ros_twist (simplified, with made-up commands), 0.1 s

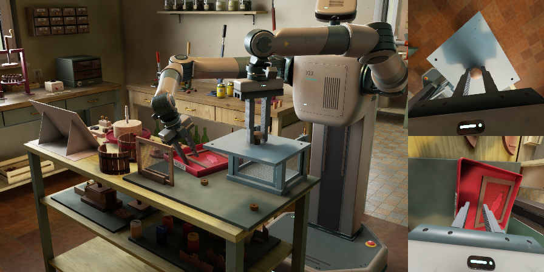R 571 -317 45, -43 10 -90, -88 19 44, 40. L 742 92 255, 0 0 -100, 89 -46 0, 32. Base. Camera 1662 681 611, -72 -62 -31, -65 76 -1

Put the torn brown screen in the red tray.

right_twist: {linear: {x: 0.000, y: 0.000, z: 0.000}, angular: {x: 0.00, y: 0.00, z: 0.00}}
right_gripper: {position: 0.040}
left_twist: {linear: {x: 0.000, y: 0.000, z: 0.000}, angular: {x: 0.00, y: 0.00, z: 0.00}}
left_gripper: {position: 0.015}
cmd_vel: {linear: {x: 0.000, y: 0.000}, angular: {z: 0.00}}
